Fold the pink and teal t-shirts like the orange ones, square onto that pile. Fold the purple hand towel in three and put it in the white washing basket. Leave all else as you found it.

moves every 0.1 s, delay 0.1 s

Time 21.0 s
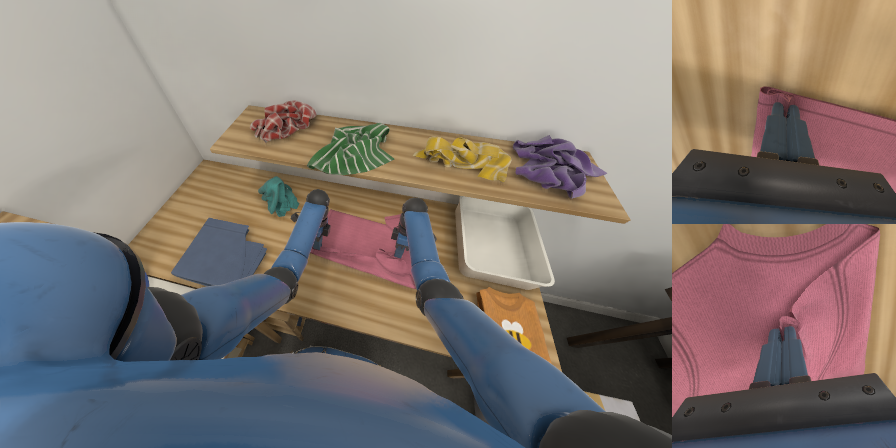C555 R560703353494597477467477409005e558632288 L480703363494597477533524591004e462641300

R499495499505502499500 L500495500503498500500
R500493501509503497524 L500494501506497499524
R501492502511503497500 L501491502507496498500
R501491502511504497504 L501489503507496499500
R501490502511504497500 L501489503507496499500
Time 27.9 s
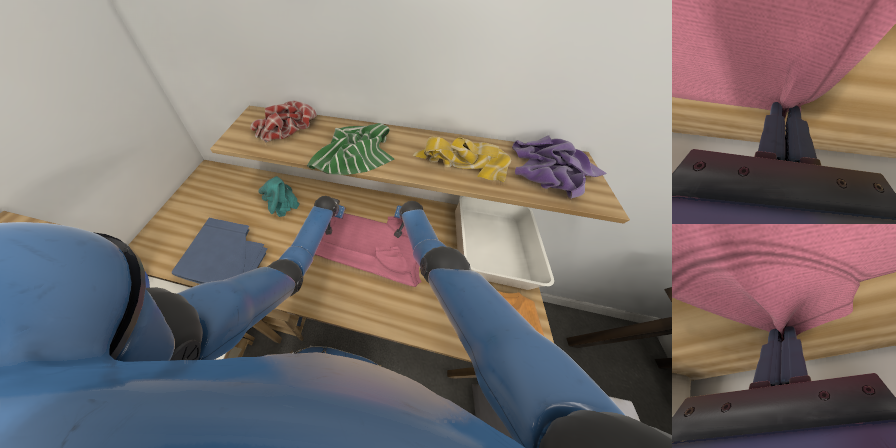C555 R577704403520582553406500535004e559619301 L502704409520583553406500535004e465638305

hold
R501504499 L501505499
hold
L500505499499500500490
R501503499
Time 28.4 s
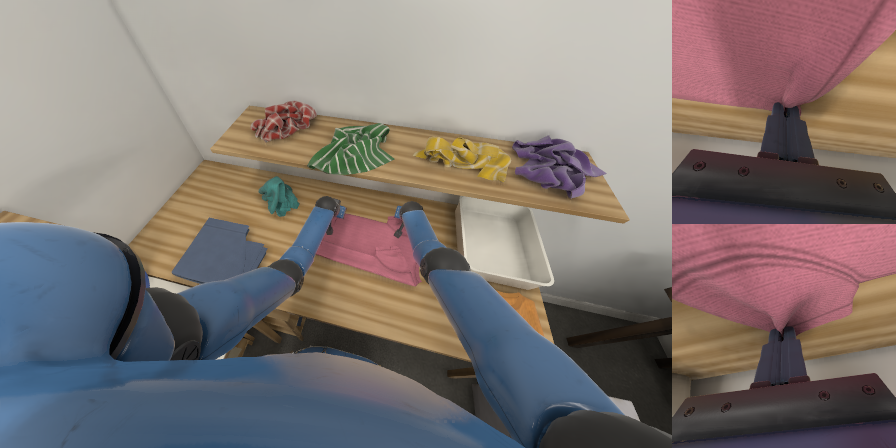C555 R577704403520582553406500535004e560618302 L502704409520582553406500535004e466638305

hold
hold
R500496497 L500502499
R499488495 L500498498
R497482493 L499495497500500500500
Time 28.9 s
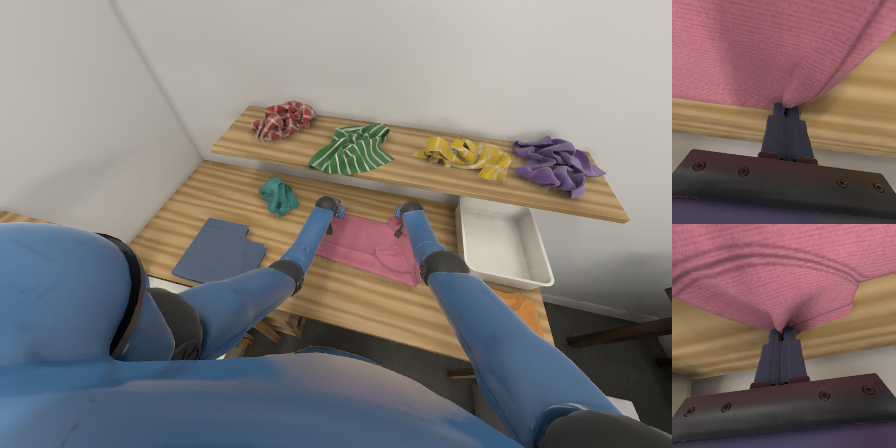C555 R576703402519583552406500535004e559625296 L502704409520583552406500535004e465638304

R497480492 L499492497
R497481490499500500500 L498491497
R496481490 L498491497
R496483490 L498493497
R496484490 L498494496500499500500
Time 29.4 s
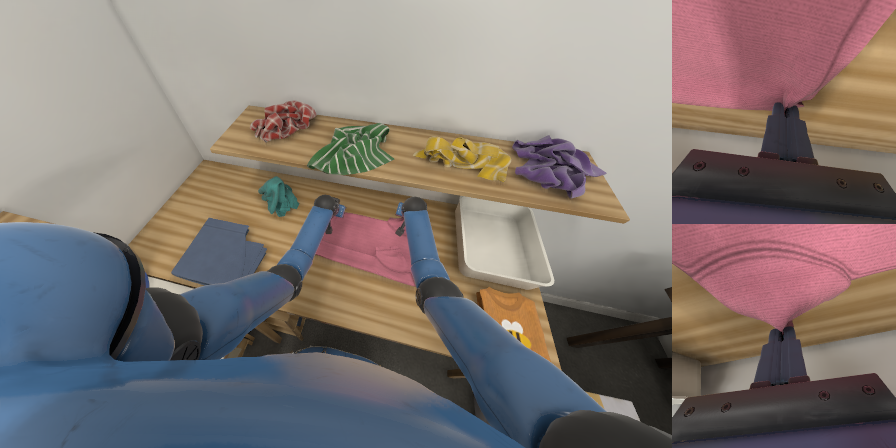C555 R575693397519583552406500535004e558632288 L502700407520583553406500535004e464640302

R496485489 L498493496
R495486488 L499493496
R495486487 L498494495501500500500
R495486486501500500500 L498494494502500500500
R495487485 L498494494
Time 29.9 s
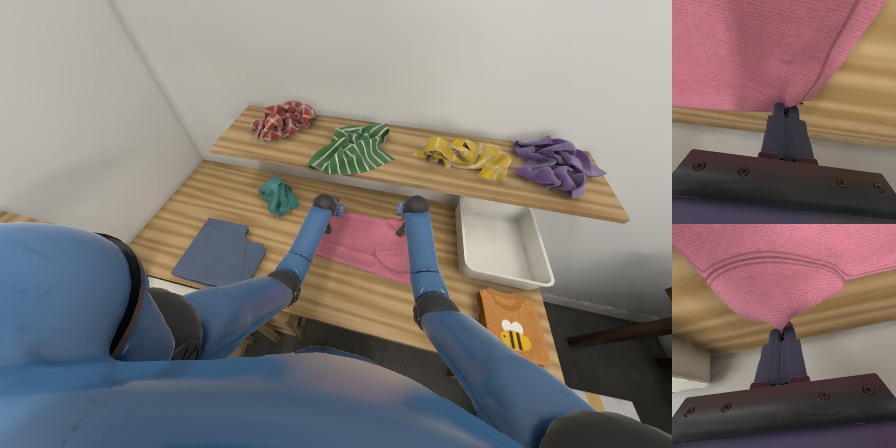C555 R572684390519583552406500535004e556639279 L500697404520582554406500534004e463643297

R495487484501500499500 L498494494501500499500
R494487482502500499500 L497494492501500499500
R493488481 L497494492
R493490481501500500500 L497495492502500500500
R493491481 L497495492
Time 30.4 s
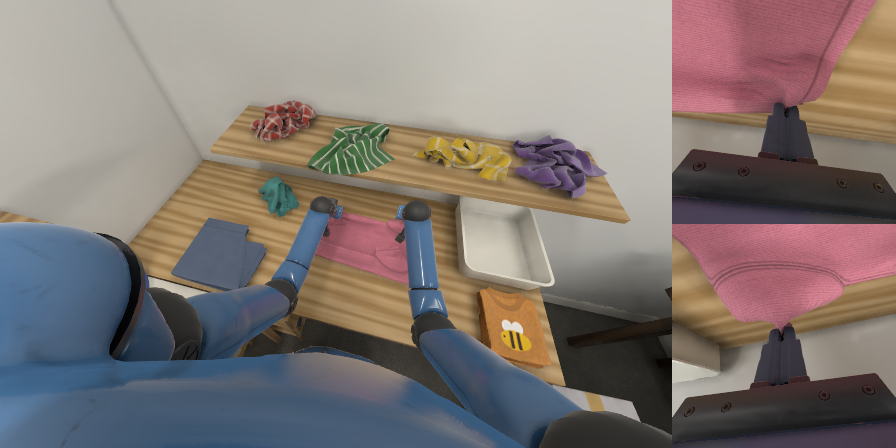C555 R568677381520582554406500535004e555644269 L499693401521581555406500535004e461645292

R493493481501500499500 L497497492
R494495482 L497498493501500499500
R494499483502500500500 L497499493502500499500
R493501483502500500500 L497500493
R494503482501500499500 L498501493501499500500
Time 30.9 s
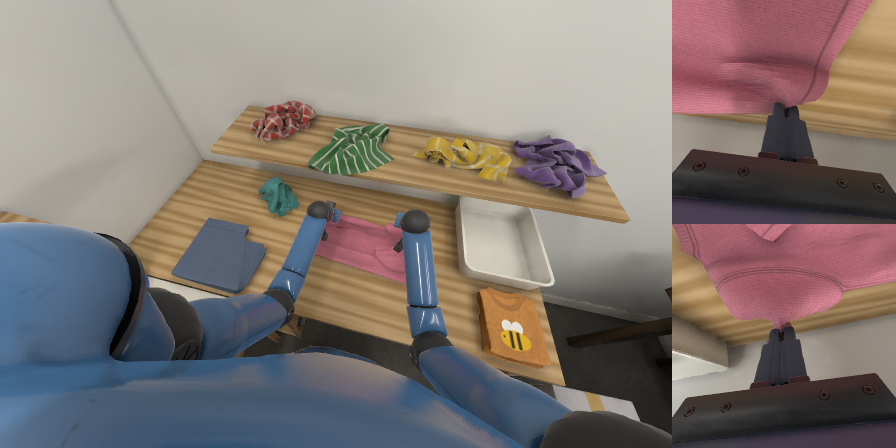C555 R565675370520580557406499534004e553648259 L497692396521579558406500535004e459648286

R494505482501500499500 L498502493501499500500
R494508483502500499500 L498502493502500499500
R494509483 L497502493
R494509483502500500500 L497503493501500500500
R494510484502500499500 L498503494501500500500
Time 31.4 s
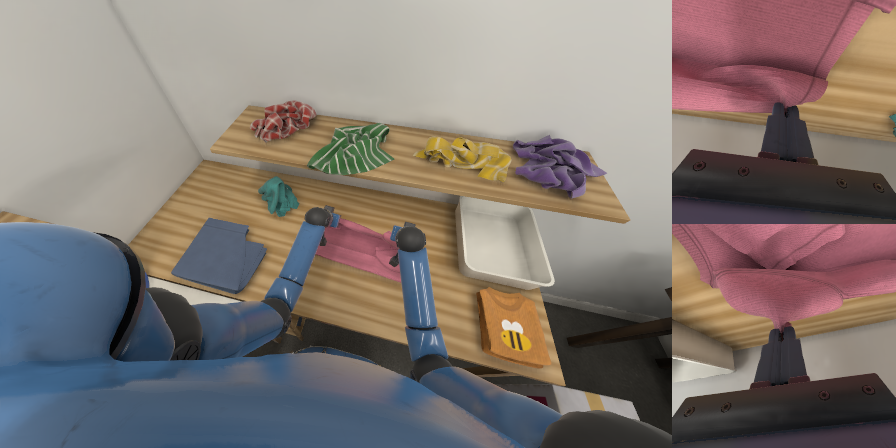C555 R562678362522578558406500534004e553651250 L496693393522577559406500534004e458649282

R494511485502500499500 L498504494501500499500
R495511486 L498504495502500499500
R496511487501500500500 L498504495
R496512488502500499500 L498504495501500500500
R496513489 L498504496502500500500
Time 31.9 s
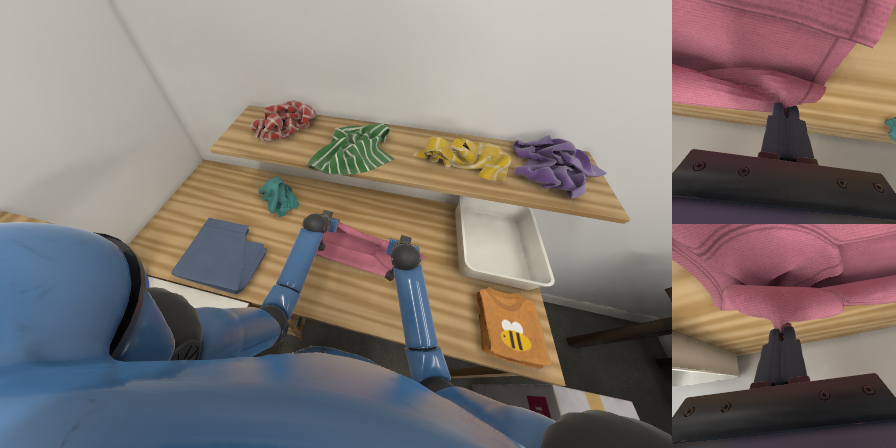C555 R559684354522576561406500534004e553653239 L495695390523576561406500534004e456650278

R496514489501500500500 L498505496502500499500
R496515490502500500500 L499506496
R497516491502500499500 L499506497501500500500
R497517491501500499500 L499506497502500500500
R497517492501500499500 L499507497502499499500
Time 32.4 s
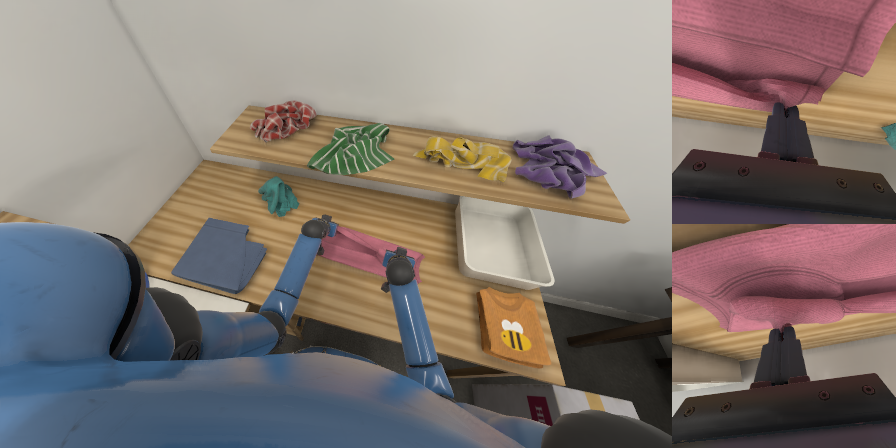C555 R556693348523574564406500534004e553653231 L494699388523574564406500535004e455651274

R498513494501500500500 L499505498
hold
hold
R500500500
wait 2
R501494502501500499500 L500497501501500500500
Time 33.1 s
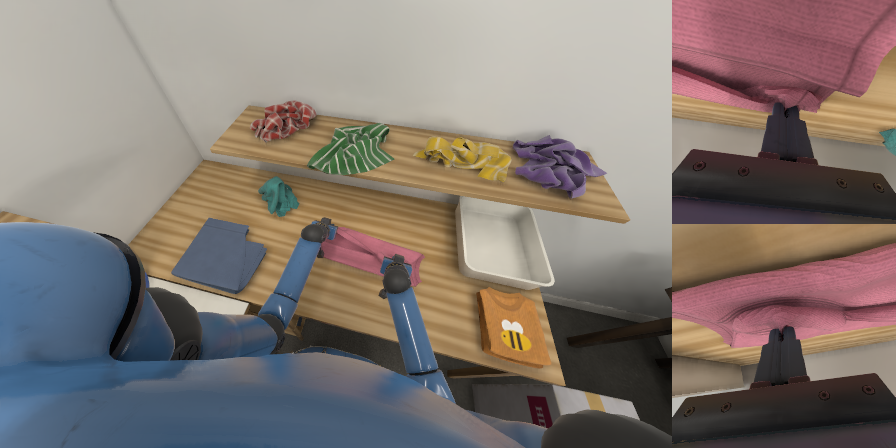C555 R556697346524573564406500535004e554653229 L494700387524573565406500534004e455651273

R502486505503500499500 L501493503
R502482507504500499500 L501491504501500500500
R503482509503500498500 L501491505502500500500
R504483510503500498500 L501492505
R504484511504500499500 L502493505501501499500
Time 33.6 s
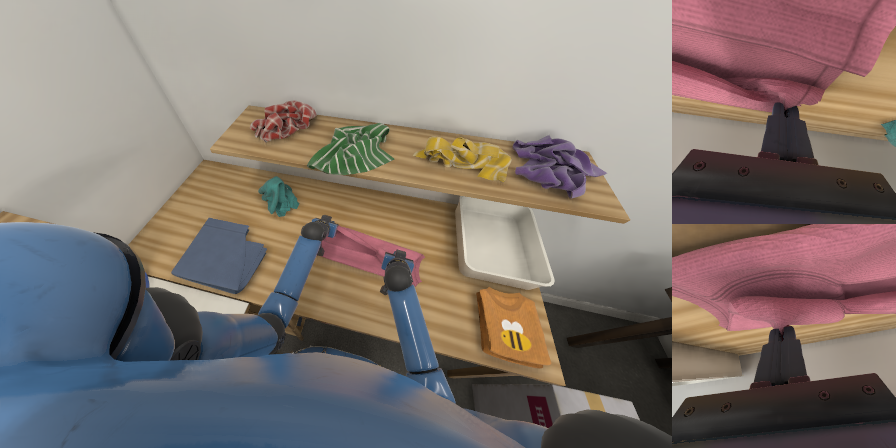C555 R557691349525569568406500534004e554653230 L494697389524571566406500534004e455651274

R504486511504500499500 L502493505501501499500
R505486512504500498500 L501493505502500500500
R506485515504500498500 L502493506502500500500
R507485519503500499500 L503493507502500499500
R507486522503500499500 L503494508
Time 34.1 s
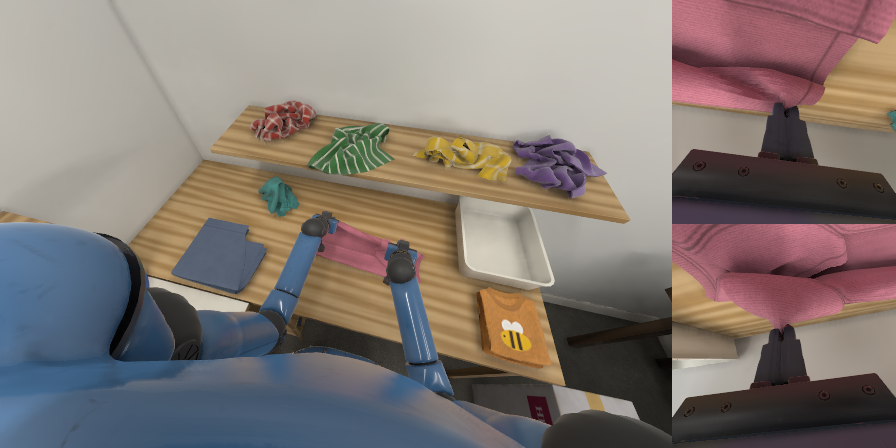C555 R559682356527563573406500534004e553653234 L495693392525569568406499535004e456651276

R508486523504500499500 L503495509501500499500
R508488520504500499500 L502496508
R505492515504500498500 L502497505502500500500
R501499505504500498500 L500499500503500499500
R498507494504500499500 L498502496504499499500
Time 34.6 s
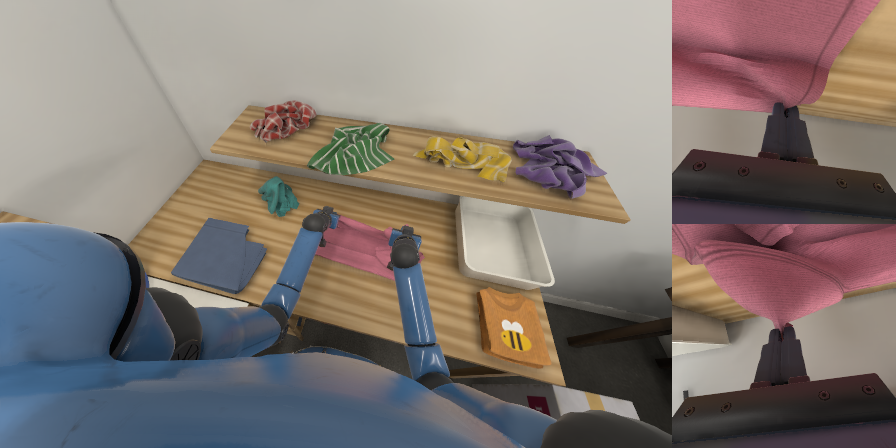C555 R563676367528557577406500534004e553652242 L497691396526567570406500535004e456650278

R496514486504500499500 L497505493504499499500
R495518484504500498500 L498507491504500498500
R495520486503500499500 L498508492503500498500
R496519490 L498507495502500499500
R497519493 L498507497501500500500
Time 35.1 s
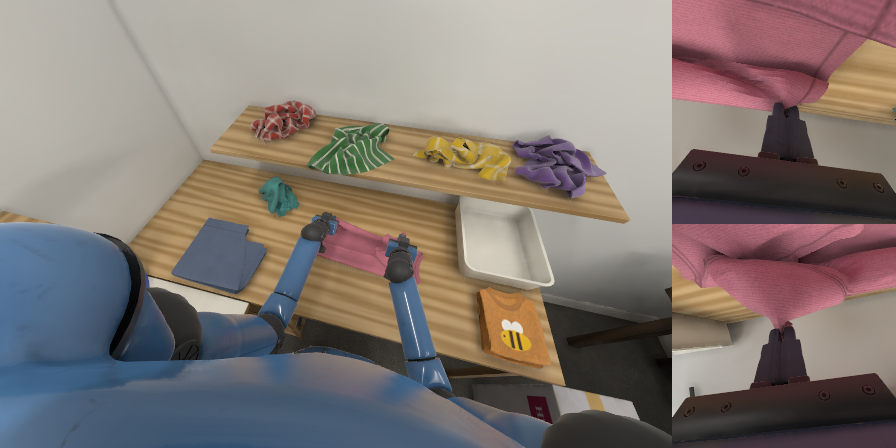C555 R561684361530552580406500534004e553653234 L496694393527561574406500535004e455651274

R498520494 L498507498501500500500
R499514496 L499505498501500500500
hold
hold
hold
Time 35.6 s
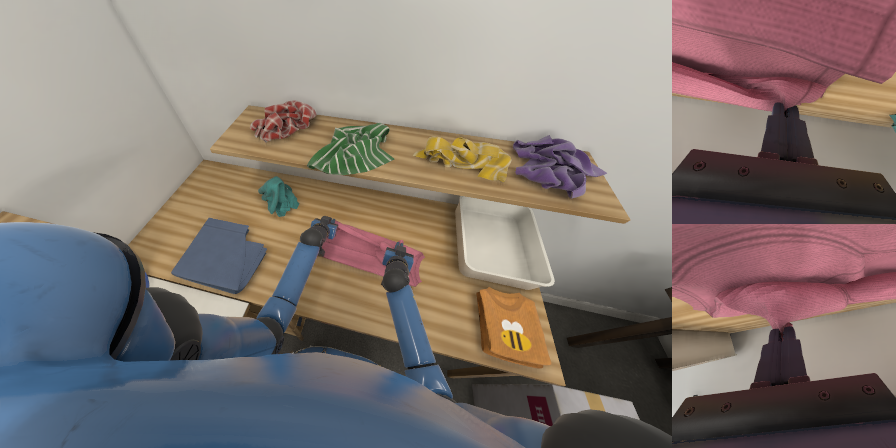C555 R560692358529551581406500534004e553653232 L495697391528560575406500535004e454652272

R502493506502500499500 L501496502
R504486512503500498500 L501493504
R504484513503500499500 L502493504
R504484513504501499500 L502494504501500499500
R504484514504501498500 L502494505
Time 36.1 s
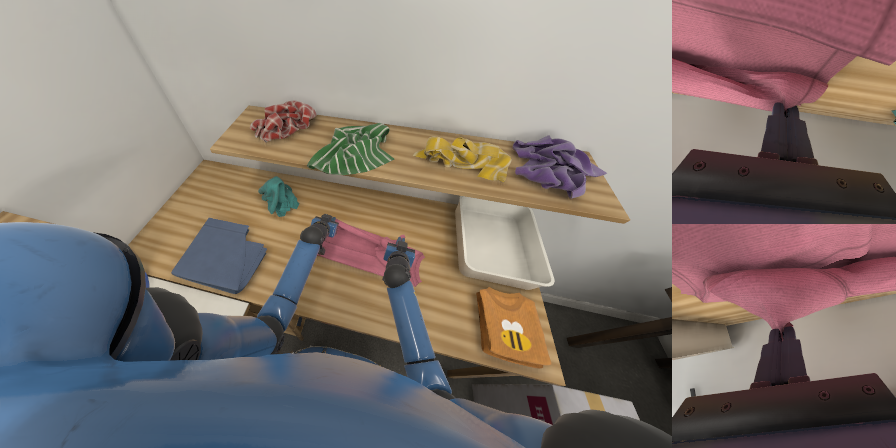C555 R561687362530548582406500534004e553653235 L496695392528560575406500535004e454652273

R504484514504500498500 L501494505
R504485513504500499500 L501494504
R504485514504500499500 L501495504
R504483516505500498500 L502495505501500500500
R504482517506500498500 L502496506
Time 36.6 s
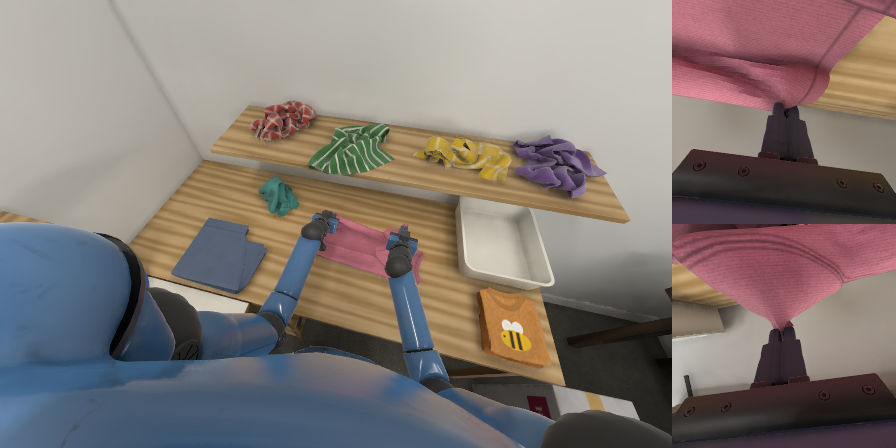C555 R564678370532541586406500535004e553653240 L497692395528559576406500535004e455651275

R504484516506500498500 L502496506501500499500
R503489511506500498500 L502497504502499499500
R500495502505500498500 L500499500
R498500492503500498500 L498500496501500500500
R496504484502500499500 L497501492502500499500
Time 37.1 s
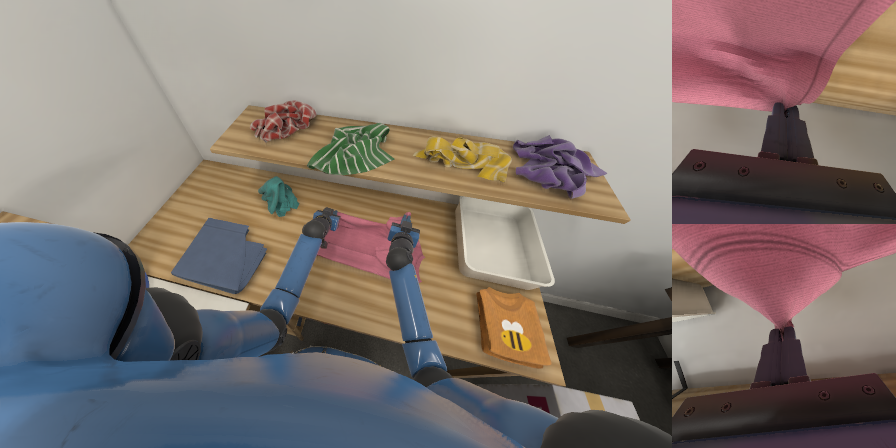C555 R565672376533530589406500535004e552652243 L497690397528557577406500534004e455651275

R494506479503500499500 L497502489
R494509478 L496502489501500500500
R495509480502500499500 L496502490501500500500
R495509484 L497503492
R496511487 L497505492501500500500
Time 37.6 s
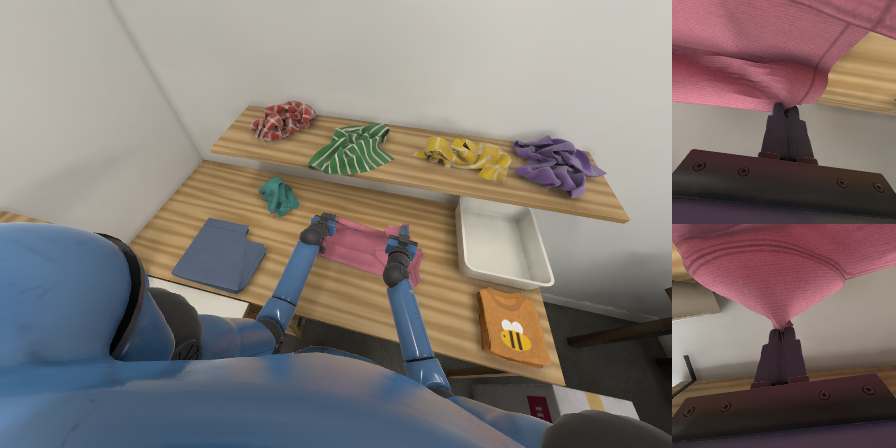C555 R563676366534526590406501535004e553653234 L496691392529555579406500534004e454652271

R497512488 L497505493
R497513489 L497505493501500499500
R497515490 L498506493501500499500
R498514491 L498506494
R499509495 L499504496
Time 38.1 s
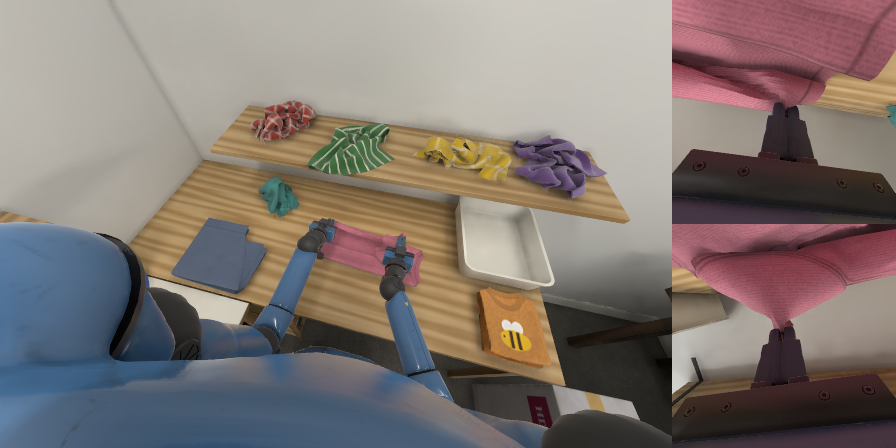C555 R560684359534526591406501535004e554653229 L494695388529553579406500535004e452653266

hold
hold
hold
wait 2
R499500498500500500540 L499499499500500500540
R499500496500500500540 L498500498500500500540
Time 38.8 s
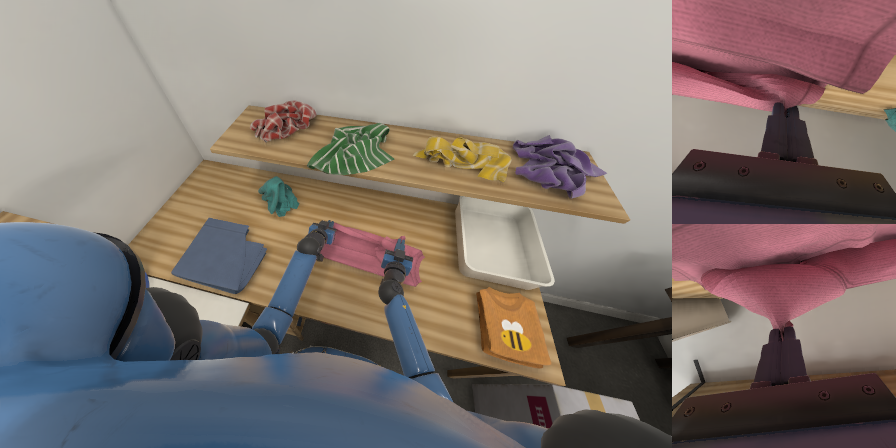C555 R560685358534526591406501535004e554653228 L494695387529553579406500535004e452653265

R499499495500500500540 L498500497500500500540
R498499494500500500540 L499499496501500500540
R497499493500500500538 L499499496501500500539
R497497492 L498499494499500500500
R496495489496500502500 L496495490496500501500
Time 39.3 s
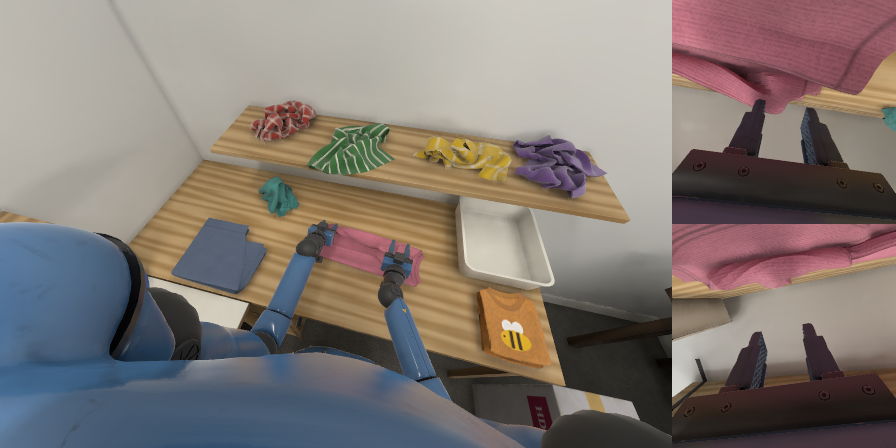C555 R559685356534526590406501535049e554653226 L493695386529553580406500535049e451653263

R495492486492500504500 L495491486493500503500
R494489485491499504500 L494488483492500504500
R494489484490499504500 L494486482491500503500
R496491484488500504500 L494487484489500504500
R499493486487500505500 L493487486488500505500
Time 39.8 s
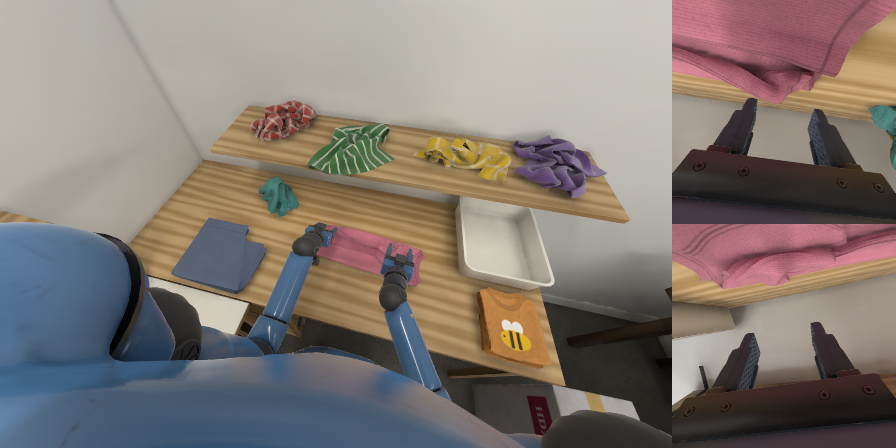C555 R557680348531540586406500534060e556652220 L490690378527563573406500535060e450653259

R501495487486500505500 L493487487487500505500
R502495487486500505500 L493488488487500505500
R504495487486500505500 L493488488486500505500
R506495486486500505500 L493487489486500505500
R507496487486500505500 L492487490487500505500
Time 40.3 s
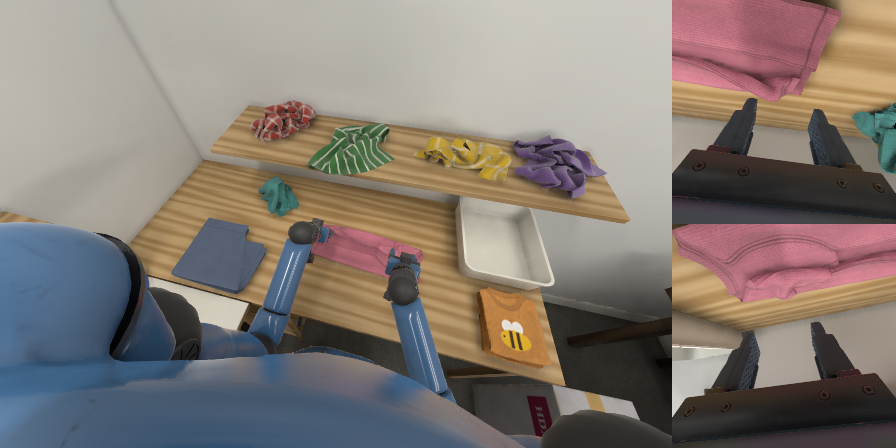C555 R557677340526566571406500534060e555653220 L486682369519583553406500535060e452653265

R508498489487500504500 L493489491487500504500
R505499493492500503500 L496493495492500503500
L498498498
hold
R500499500
